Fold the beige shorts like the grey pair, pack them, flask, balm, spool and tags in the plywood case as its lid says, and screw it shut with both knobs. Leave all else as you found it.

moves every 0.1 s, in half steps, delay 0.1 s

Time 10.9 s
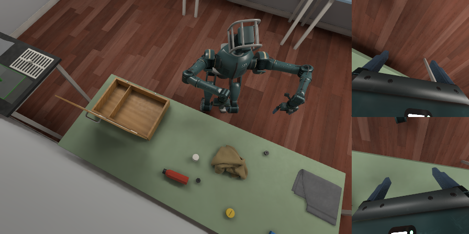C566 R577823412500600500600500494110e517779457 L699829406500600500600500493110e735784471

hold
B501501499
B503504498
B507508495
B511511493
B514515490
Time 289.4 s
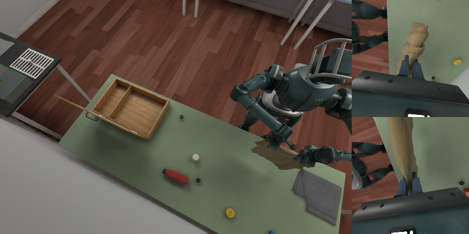C566 R639778328514599498452505412011e585725389 L672777309491599512453506412010e748745306

hold
hold
hold
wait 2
R500500500
hold
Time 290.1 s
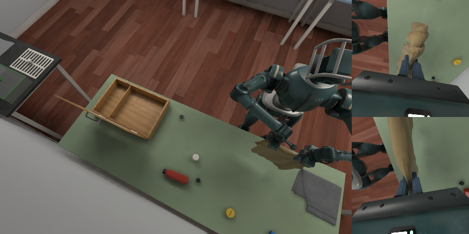C566 R639778328514599498452505412011e585725389 L672777309491599512453506412010e748745306

hold
B499498500
B499496500
B500495500
B500494500
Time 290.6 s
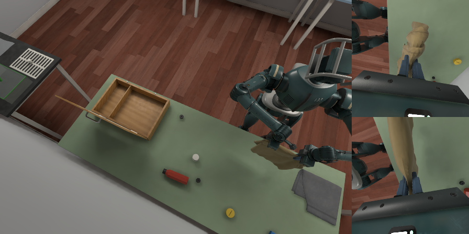C566 R637778329514599498452505412011e584725390 L670777310491599512453506412010e747745307

B500493500
B500491500
L500498500 B500489500
B500488500
B500487500
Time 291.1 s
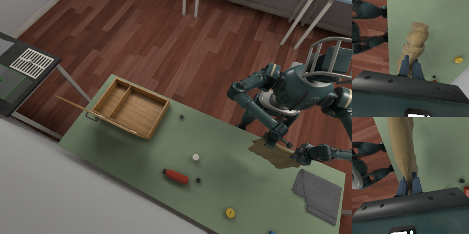C566 R633778331514599498452505412011e579725392 L666777312491599512453506412010e742745309

B500486500
B500485499
B500484499
B500482500
B500481500
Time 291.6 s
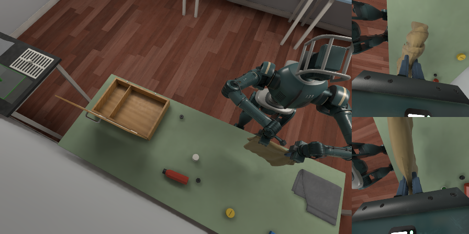C566 R625778335514599498452505413011e571725396 L658777316491599512453506412010e734745313

B500479500
B500478500
B500477500
B500476500
B500475500
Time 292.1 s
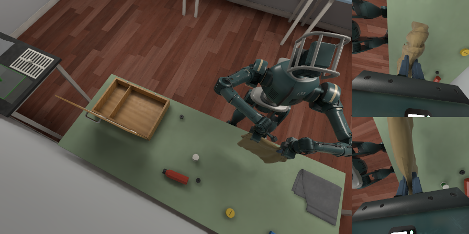C566 R614778340514599498452505413011e560725402 L647777321491599512452506412010e723745318

B500474499
B500473499
B500472500
B500471500
B500470500
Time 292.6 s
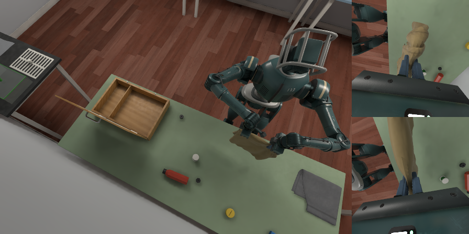C566 R600778347514599498452505413011e547725408 L633777328491599512452506412010e709745324

B500469499
B500468499
B500467500
B500467500
B500466500
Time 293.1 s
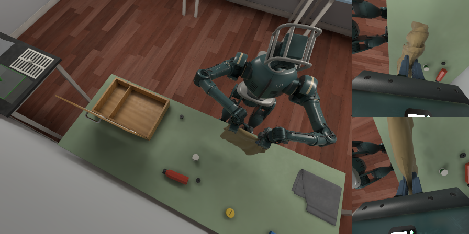C566 R584778355514599498452505413011e531725416 L617777336491599512452506412010e693745332

B499465499
B499464499
B500463500
B500463500
B500463500
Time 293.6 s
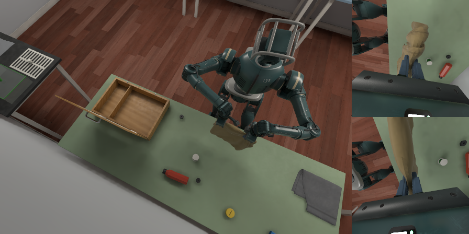C566 R566778364514599498451505413011e513725425 L598777345491599512452506412010e675745341

B500462499
B500461499
B500461500
B500461500
B500460499
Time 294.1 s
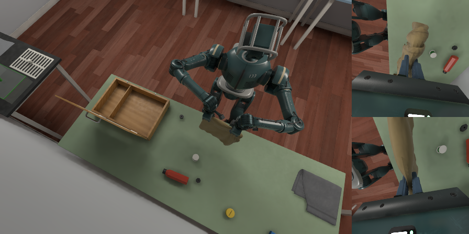C566 R546778373514599498451505413011e493725435 L579777354491599512452506413010e656745350

B500460499
B500460500
B500460500
B500459500
B500459499
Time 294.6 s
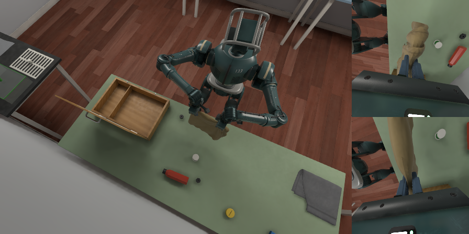C566 R526778383514599498451505413011e473725445 L559777364491599512452506413010e635745360

B500459499
B500459500
B500460500
B499460499
B499459499
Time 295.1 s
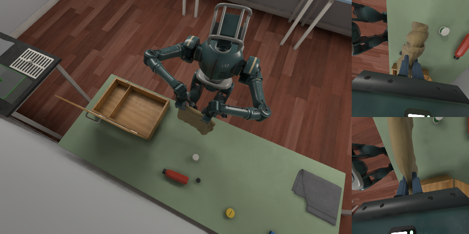C566 R506778393514599498451505413011e453725455 L538777374491599512452506413010e615745370

B500459500
B500460500
B500461499
B500461499
B500461500
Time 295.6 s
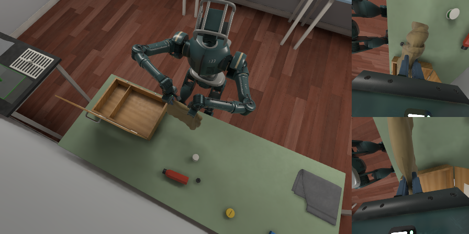C566 R486778403514599498451505413011e433725465 L518777384491599512451506413010e595745379

B500461500
B500461500
B500462499
B500463499
B500463500
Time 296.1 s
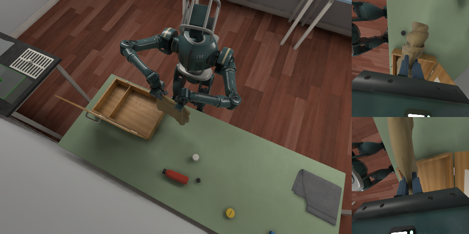C566 R466778413514599498451505413011e414725475 L499777393491599512451506413010e576745389

B500464500
B500465500
B500465499
B500466499
B500467500
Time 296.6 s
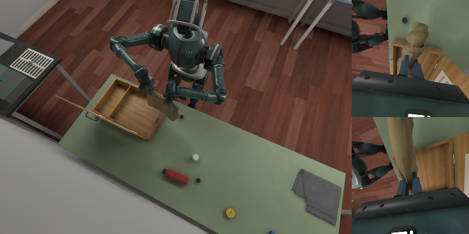C566 R449778422514599498450505413011e396725484 L481777402491599512451506413010e558745397

B500468500
B500468500
B500469499
B500470499
B500471500
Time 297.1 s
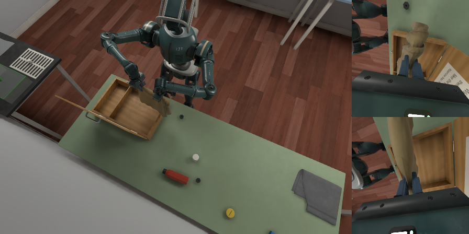C566 R433778430514599498450505413011e381725492 L466777410491599512451506413010e542745405

B499472500
B499474500
B500475500
B500476500
B500476499
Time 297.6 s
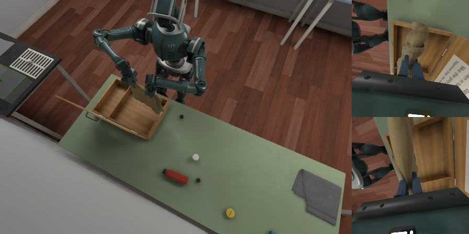C566 R420778436514599498450505413011e368725498 L453777417491599512451506413010e529745412

B500477499
B500479500
B500481500
B500482500
B500482500
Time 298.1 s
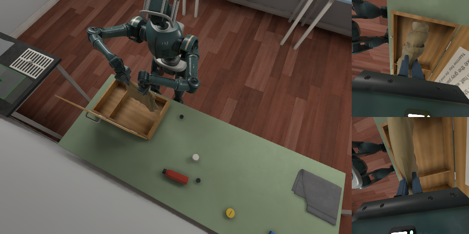C566 R410778441514599498450505413011e358725504 L443777422491599512451506413010e519745417

B500483500
B500485500
B500487500
B500488500
B500489500
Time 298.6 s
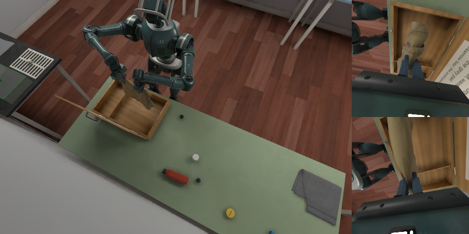C566 R403778445514599498450505413011e350725507 L435777425491599512451506413010e512745420

B500490500
B500492499
B500493499
B500495500
B500496501
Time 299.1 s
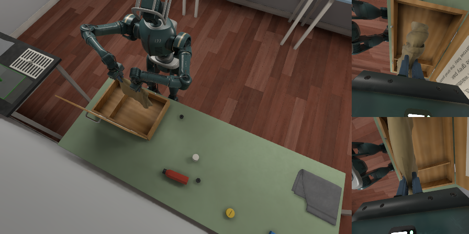C566 R398778447514599498450505413011e347725509 L431777427491599512451506413010e508745422

B500497500
hold
hold
hold
hold
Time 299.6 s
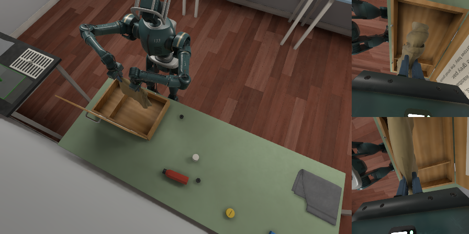C566 R398778447514599498450505413011e346725510 L431777428491599512451506413010e507745423

hold
hold
hold
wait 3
R504502505 L504502507
R510504512 L511504513
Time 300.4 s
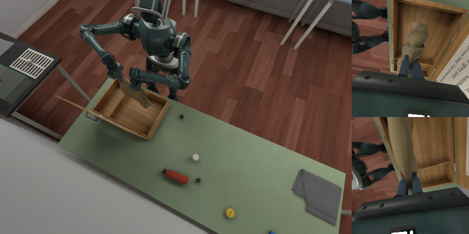C566 R398778448514599498450505414011e346725510 L431777428491599512451506413010e507745423

R514506519500498500500 L517508520500498500500
R517510522 L520514525
R518516526499498498500 L521518527499498503500
R519520528499498498500 L522522529
R518522526500498500500 L519526528
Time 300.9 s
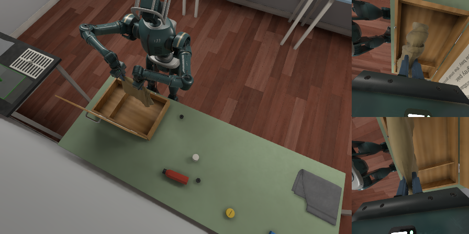C566 R402781453515599498451505413011e344726511 L435781434490599511452505412010e514748423

R516526524498498501500 L517528526500498500500
R513528523 L515530522498498501500
R512528519 L512530519
R509524514 L509524514
R505518511498500501500 L507516508
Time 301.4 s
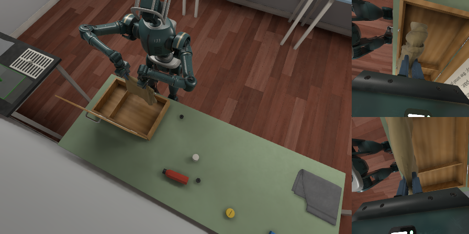C566 R406789459514599497452504412011e343729512 L440789441490599510453504412010e518752423

R502508506 L503508503
R501502502 L501502502498500501500
hold
hold
hold
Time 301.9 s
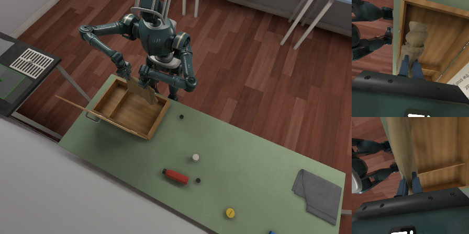C566 R407791460514599496452503412011e343729512 L440791441489599510452503412010e518753423

hold
hold
L499500498
hold
hold
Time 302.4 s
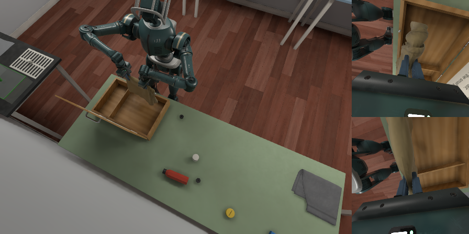C566 R407791460514599496452503412011e343729512 L440791441489599510452503412010e518753423

hold
R500502500 L500502500
R500514500e503510501 L500516500e500510500
R500532500e503528501 L500532500e500528500
R500544500e500544500 L502544499e500544500
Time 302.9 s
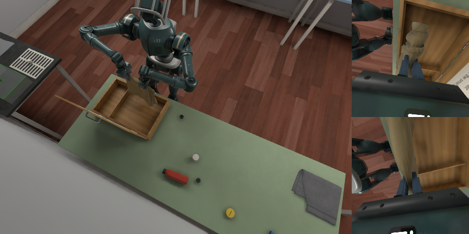C566 R407793460514599496452503412011e343732512 L440794441489599509452503412010e518756423

R500548500e499546498 L500548500e502546499
R501546502e500544500 L500548500e500542500
R500538500e501540502 L500538500e500540500
R498522501e501528502 L500520500e498528501
hold
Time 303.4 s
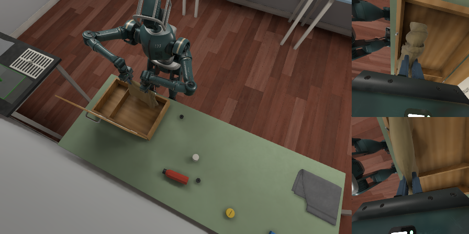C566 R407805460514599496452503412011e343743512 L440806441489599510452503412010e518767423

hold
hold
hold
hold
hold
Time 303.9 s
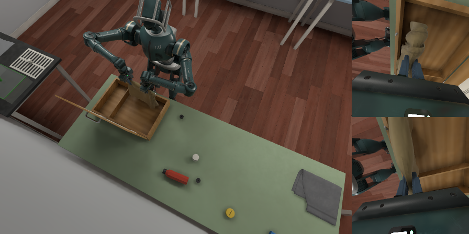C566 R407805460514599496452503412011e343743512 L440805441489599510452503412010e518767423

hold
hold
hold
R499502496 L499504496
R495506489 L497508490
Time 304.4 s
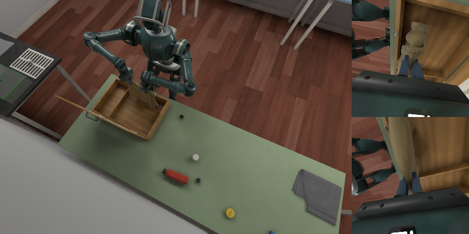C566 R407805460514599496452503412011e343744512 L440806441489599510452503412010e518767423

R493512483 L493512483
R489516478 L489516478
R488518474 L488518474
R487518473 L488520474500502500500
R488520474 L488520474
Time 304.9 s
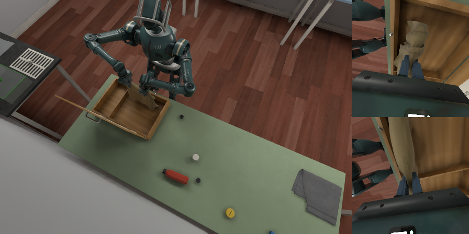C566 R404810455514599496452504412011e344747509 L437810436489599510452504412010e516769423

R488520474 L488520474498500501500
R485520473498500501500 L487522473
R485520473496500501500 L487522473498500501500
R487520473 L487520473496500501500
R487520473 L488520474
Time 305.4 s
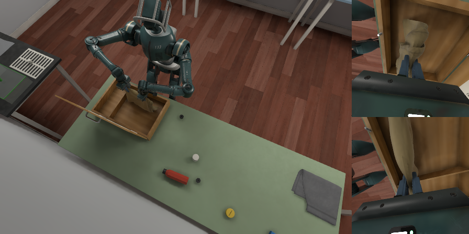C566 R401816447513599495452502412011e345750506 L434816428489599509452503413010e514772423

R488520474498500501500 L488520476
R489518478496500501500 L489518478498500501500
R493512483 L492514482
R496508489 L494510487
R498504494
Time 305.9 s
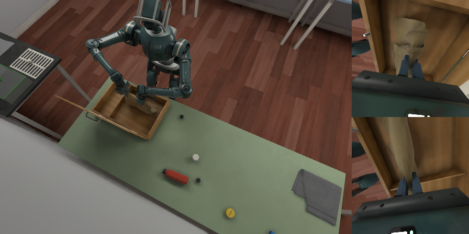C566 R398820441513599494452501412011e346753504 L431820422489599507452501413010e512774423

hold
hold
hold
hold
R500500500504500499500 L501500502504500499500
R501500502509500495500 L501500504510500497500
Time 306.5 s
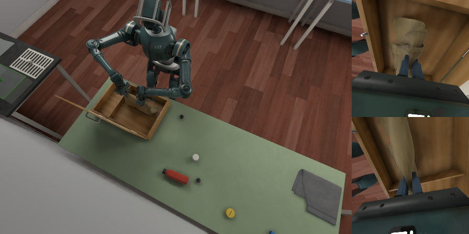C566 R398821441513599494452501412011e346754504 L431821422489599507451501413010e511774423

R504502505516498491500 L501504504517500493500
R502504506520500490500 L502506506520498490500
R502508506524500488500 L504508507523498487500
R502510506526500488500 L504510507525500486500
R501512504522500489500 L501514502522500489500
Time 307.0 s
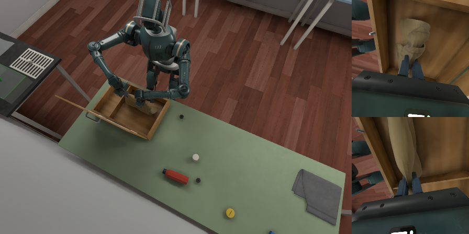C566 R398822442522597511453521414011e349758500 L432822424497597525453521414010e506776423

R499516498518500490500 L497516497516500491500
R493520485512500492500 L493522485510500493500
R487526473509500495500 L488526474509500495500
R484528467508500498500 L484528469506500498500
R483528466 L484528467502500499500
